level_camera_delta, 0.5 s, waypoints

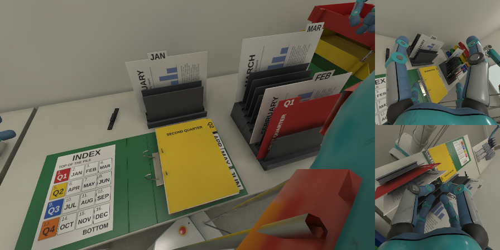R 382 110 361, -61 71 -36, -57 -7 82, 19, tips 0 -16 123, 16 0 123, 0 17 123, -16 0 123. L -310 139 154, 52 18 84, 9 -98 16, 126, tips 0 73 123, 73 0 123, 0 -73 123, -73 0 123. Base. Head -40 52. Camera 1213, 0 79 62, 100 0 0

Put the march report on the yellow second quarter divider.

R551498671541464473501t500500500i500500500m500500500r500500499 L500500500
